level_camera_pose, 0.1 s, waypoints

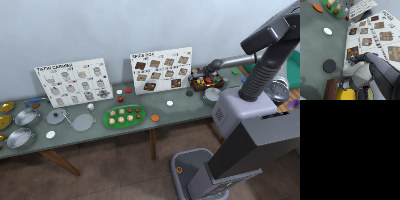R 301 825 807, 1 100 0, -95 1 31, 58, tips 12 5 105, 20 75 105, 5 75 105, -8 34 56. Base. Camera 916, -2 78 62, 100 2 0
R575706452501600500405501531058t500500500i500500500m500500500r500500500 B500500500

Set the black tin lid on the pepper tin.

R569712447500600500405500531058 B500499500
